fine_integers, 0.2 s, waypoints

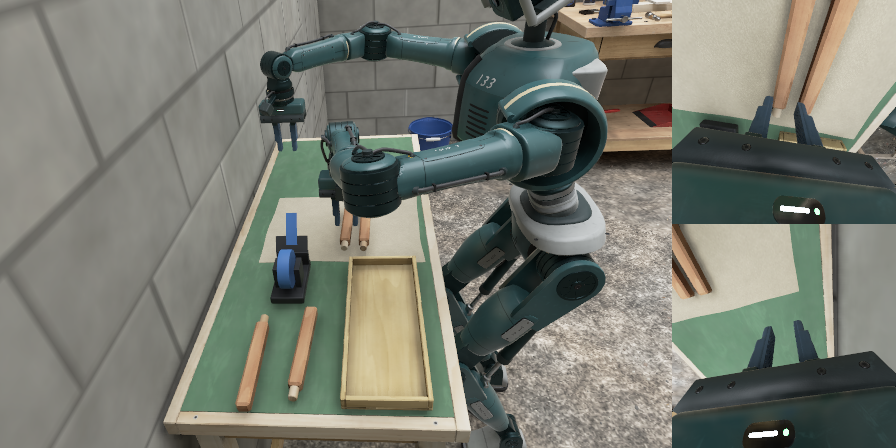R 568 -153 953, 0 1 -100, 100 -1 0, 28. L 404 65 863, 1 2 -100, -100 3 -1, 31. Base. Camera 319 936 1467, 10 -81 -57, -99 -8 -7
56850,-15253,95337,-22325,-22042,-153,2785,40435,6497,86269,-21785,22366,52,3081,0,0,0

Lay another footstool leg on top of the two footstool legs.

56835,-15279,95327,-22331,-22044,-151,2784,40110,12141,86569,-21717,22498,182,4381,-19,6,-1
